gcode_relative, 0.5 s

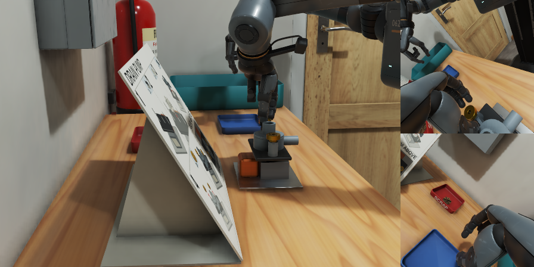R 509 -188 171, -1 0 -100, 100 0 -1, 14, tips 17 26 124, 25 67 125, 6 44 75, -13 40 66. L 552 149 115, 1 0 -100, 42 91 0, 35, tips 16 -21 123, 26 -73 124, 6 -72 125, -13 -40 67. Camera 858 1059 341, -18 -95 -27, -98 19 -2

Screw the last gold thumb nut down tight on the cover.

T1 G91 G1 X-0.3 Y-0.6 Z0.2 A0.0 B0.0 C0.0 S13.6
T2 G91 G1 X0.7 Y-2.6 Z-1.0 A0.3 B0.6 C50.5 S35.4
